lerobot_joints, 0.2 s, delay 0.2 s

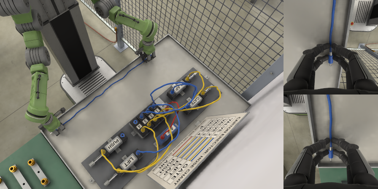R joints 30 -14 58 60 51 -133 19, 434 -391 15, 0 3 -100, 100 2 0, 1, tips 18 -8 148, 18 9 147, -18 12 146, -18 -12 146. L joints 8 -28 63 71 51 -134 42, 427 242 15, 1 -3 -100, -100 -1 -1, 1, tips 18 8 148, 18 -9 148, -18 -12 147, -18 13 147. Torso joints 748. Base. Camera 948 -294 1159, -29 28 -91, 67 74 1
{"right_j1.pos": 29.7, "right_j2.pos": -13.7, "right_j3.pos": 58.1, "right_j4.pos": 59.9, "right_j5.pos": 50.9, "right_j6.pos": -133.2, "right_j7.pos": 18.8, "right_grip.pos": 1, "right_thumb_x.pos": 18.3, "right_thumb_y.pos": -8.1, "right_thumb_z.pos": 147.5, "right_index_x.pos": 18.4, "right_index_y.pos": 9.1, "right_index_z.pos": 147.4, "right_middle_x.pos": -18.4, "right_middle_y.pos": 12.4, "right_middle_z.pos": 146.1, "right_ring_x.pos": -18.4, "right_ring_y.pos": -12.3, "right_ring_z.pos": 146.0, "left_j1.pos": 8.4, "left_j2.pos": -28.3, "left_j3.pos": 62.8, "left_j4.pos": 71.4, "left_j5.pos": 51.3, "left_j6.pos": -134.0, "left_j7.pos": 42.4, "left_grip.pos": 1, "left_thumb_x.pos": 18.4, "left_thumb_y.pos": 8.0, "left_thumb_z.pos": 147.9, "left_index_x.pos": 18.4, "left_index_y.pos": -9.3, "left_index_z.pos": 147.7, "left_middle_x.pos": -18.4, "left_middle_y.pos": -12.2, "left_middle_z.pos": 146.6, "left_ring_x.pos": -18.4, "left_ring_y.pos": 12.6, "left_ring_z.pos": 146.6, "t1.pos": 747.8, "forward.pos": 0.0, "left.pos": 0.0, "turn_left.pos": 0.0}

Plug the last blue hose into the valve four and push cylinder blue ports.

{"right_j1.pos": 29.5, "right_j2.pos": -14.7, "right_j3.pos": 63.6, "right_j4.pos": 58.9, "right_j5.pos": 54.1, "right_j6.pos": -136.0, "right_j7.pos": 24.9, "right_grip.pos": 0, "right_thumb_x.pos": 18.3, "right_thumb_y.pos": 6.6, "right_thumb_z.pos": 140.0, "right_index_x.pos": 18.4, "right_index_y.pos": -10.4, "right_index_z.pos": 137.9, "right_middle_x.pos": -18.4, "right_middle_y.pos": -4.0, "right_middle_z.pos": 138.5, "right_ring_x.pos": -18.4, "right_ring_y.pos": 3.3, "right_ring_z.pos": 139.1, "left_j1.pos": 8.2, "left_j2.pos": -29.1, "left_j3.pos": 68.5, "left_j4.pos": 69.9, "left_j5.pos": 54.1, "left_j6.pos": -137.4, "left_j7.pos": 48.6, "left_grip.pos": 0, "left_thumb_x.pos": 18.4, "left_thumb_y.pos": -6.9, "left_thumb_z.pos": 140.8, "left_index_x.pos": 18.4, "left_index_y.pos": 11.6, "left_index_z.pos": 137.8, "left_middle_x.pos": -18.4, "left_middle_y.pos": 5.1, "left_middle_z.pos": 138.7, "left_ring_x.pos": -18.4, "left_ring_y.pos": -4.6, "left_ring_z.pos": 139.3, "t1.pos": 747.5, "forward.pos": 0.1, "left.pos": 0.0, "turn_left.pos": 0.0}
